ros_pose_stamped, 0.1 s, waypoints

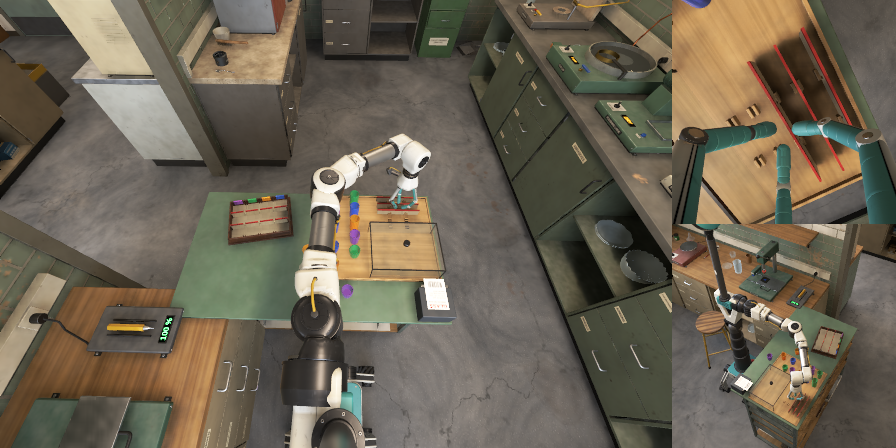R -278 -784 84, 1 0 -100, -86 -51 -1, 20, tips 0 -16 199, 14 9 199, -14 8 199. Base. Head -88 58. Camera -25 -84 1051, 2 -52 -85, -100 -3 0
pose: {position: {x: -0.2781, y: -0.7839, z: 0.0841}, orientation: {x: -0.868, y: 0.497, z: -0.002, w: 0.004}}
gripper: {position: 0.0199}
thumb: {thumb_x: 0.0000, thumb_y: -0.0160, thumb_z: 0.1993}
index: {index_x: 0.0143, index_y: 0.0087, index_z: 0.1992}
middle: {middle_x: -0.0143, middle_y: 0.0078, middle_z: 0.1992}
base: {forward: 0.0000, left: 0.0000, turn_left: 0.000}
head: {pan: -1.537, tilt: 1.013}

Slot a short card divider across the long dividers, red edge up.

pose: {position: {x: -0.2817, y: -0.7853, z: 0.0732}, orientation: {x: -0.869, y: 0.494, z: -0.002, w: 0.001}}
gripper: {position: 0.0187}
thumb: {thumb_x: 0.0000, thumb_y: -0.0151, thumb_z: 0.1993}
index: {index_x: 0.0149, index_y: 0.0091, index_z: 0.1995}
middle: {middle_x: -0.0145, middle_y: 0.0078, middle_z: 0.1991}
base: {forward: 0.0004, left: -0.0002, turn_left: -0.001}
head: {pan: -1.526, tilt: 1.013}
